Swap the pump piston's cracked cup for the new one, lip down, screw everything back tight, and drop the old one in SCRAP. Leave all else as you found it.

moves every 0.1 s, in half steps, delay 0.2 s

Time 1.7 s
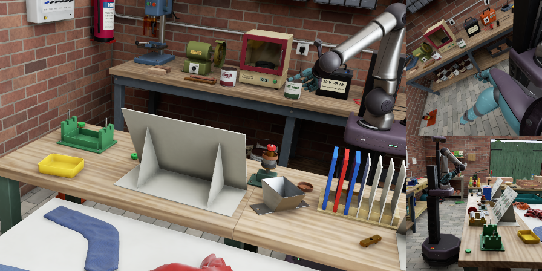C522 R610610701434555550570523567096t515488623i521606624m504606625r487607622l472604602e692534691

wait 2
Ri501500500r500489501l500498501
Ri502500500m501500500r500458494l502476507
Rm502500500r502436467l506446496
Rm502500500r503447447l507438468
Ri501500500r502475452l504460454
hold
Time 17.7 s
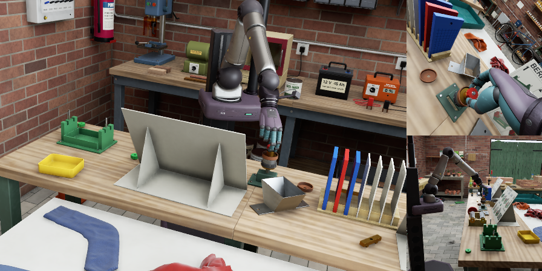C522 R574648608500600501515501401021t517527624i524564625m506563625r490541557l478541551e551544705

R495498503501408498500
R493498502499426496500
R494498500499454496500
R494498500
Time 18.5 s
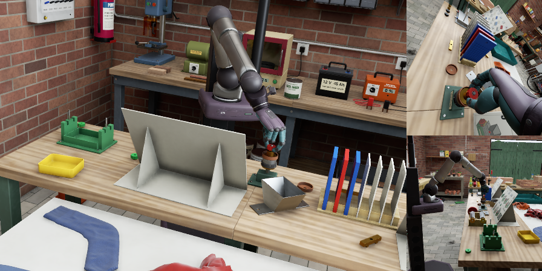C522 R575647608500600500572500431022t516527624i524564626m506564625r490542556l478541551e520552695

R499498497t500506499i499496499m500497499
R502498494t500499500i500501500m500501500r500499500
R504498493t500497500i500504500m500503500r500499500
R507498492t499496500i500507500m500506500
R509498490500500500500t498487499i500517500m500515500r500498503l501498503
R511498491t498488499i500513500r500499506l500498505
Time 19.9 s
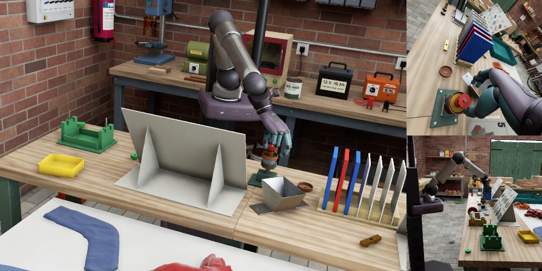C522 R577647600500600501572500431057t513508624i524580626m506580625r490540564l478539559e523556689

R536498524t506508500
R525498540t509504500
R511500545t509498501
R489502541t508493501
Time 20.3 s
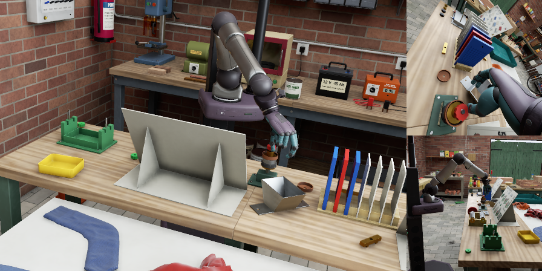C522 R582647598500600500573500431045t510520624i524580626m506580625r490540566l478539559e526556688

R473502531t504490501
R462500513t500490501
R459498497t497490501
R464500482t494491500
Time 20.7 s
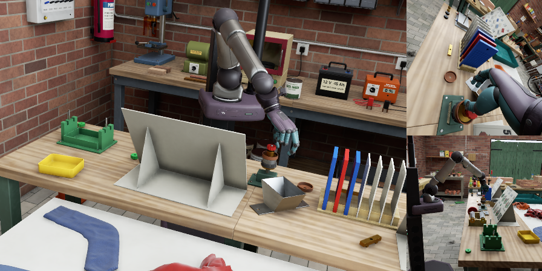C522 R583647605500600500573500431045t522520624i524580626m506580625r490540566l478539559e526553691

R472498468t491493500
R489498463t490498500
R507498464t489505500
R524498476t492508500
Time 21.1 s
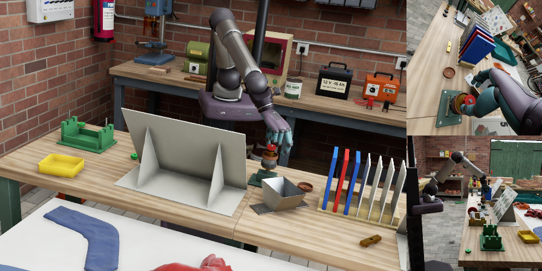C522 R578647603500600501572500431060t523505624i524580626m506580625r490540566l478539559e523554691

R535496490t497510499
R537496510t501509500
R533498523t504508500
R524498537t508506500
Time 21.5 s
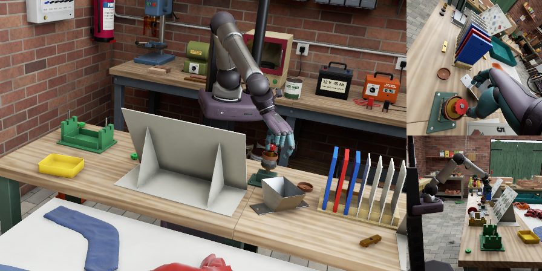C522 R580647598500600501572500431056t508509624i524580626m506580625r490540566l478539559e525557688

R511500543t511501501
R492500544t512495502
R473502533t510489502
R459502516t506487502
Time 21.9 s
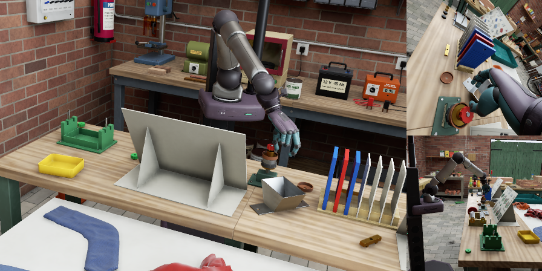C522 R584646602500600500573500431041t509525622i524580626m506580625r490540566l478539559e527555690

R456502499t501486501
R462500482t496488501
R472500468t493492500
R489498463t492497500
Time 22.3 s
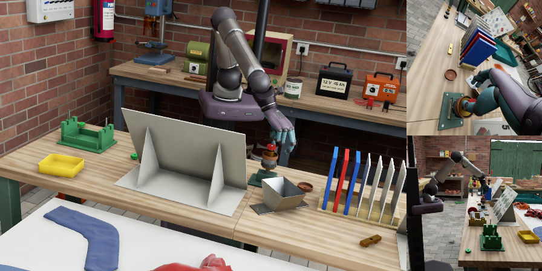C522 R580646606500600501572500431050t524515624i524580626m506580625r490540566l478539559e524553692

R505498464t491503500
R524498476t492508500
R535496490t495511500
R537496508t498513500
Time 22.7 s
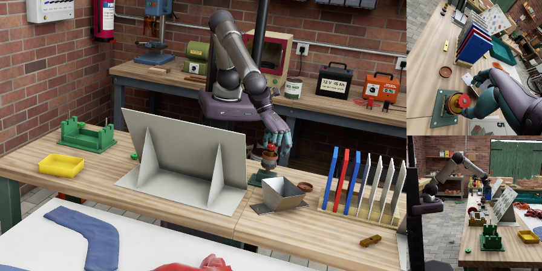C522 R577647600500600501572500431064t517502624i524580626m506580625r490540566l478539559e523556689

R535496522t504513500
R526498536t508511500
R513500544t512506501
R494500544t514498501
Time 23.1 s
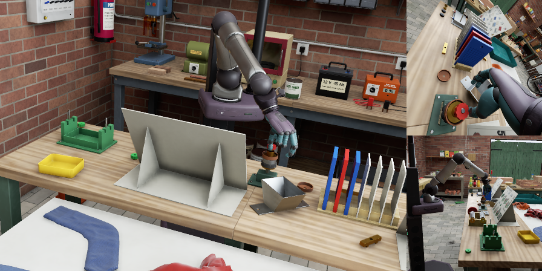C522 R582646599500600500573500431052t504513623i524580626m506580625r490540566l478539559e526556688

R474502536t512492502
R461502517t507488502
R456502499t502486502
R462500480t496486501
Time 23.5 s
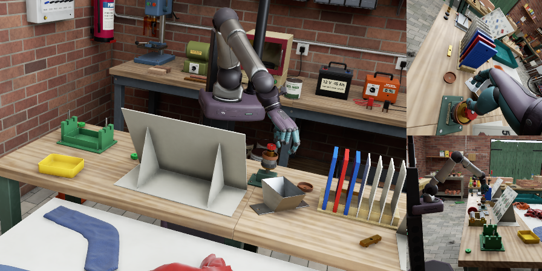C522 R583646605500600500573500431040t519525623i524580626m506580625r490540566l478539559e526553692

R470500469t494489500
R487500462t489494500
R503498463t488502500
R523498474t490507500
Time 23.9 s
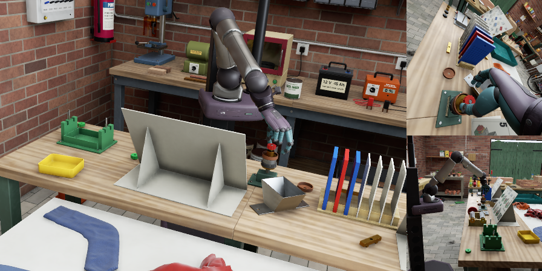C522 R578646604500600501572500431059t526506624i524580626m506580625r490540566l478539559e523554692

R535496488t493511500
R539496508t498512500
R536498524t503512500
R526498538t507510501
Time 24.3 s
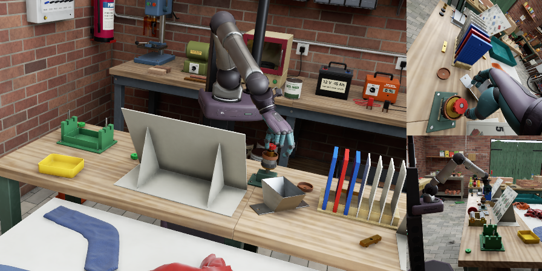C522 R579646598500600501572500431061t509505624i524580626m506580625r490540566l478539559e525557688

R513500544t512506501
R494500544t514499502
R474502536t513492502
R459502516t508488502
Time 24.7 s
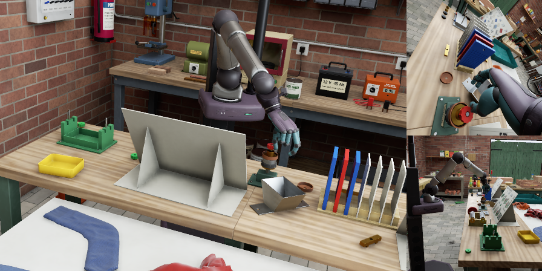C522 R584645601500600500573500432041t507525622i524580626m506580625r490540566l478539559e527554690

R456502499t503486501
R462502482t497486501
R468502475t494488500
R471500499t490494500
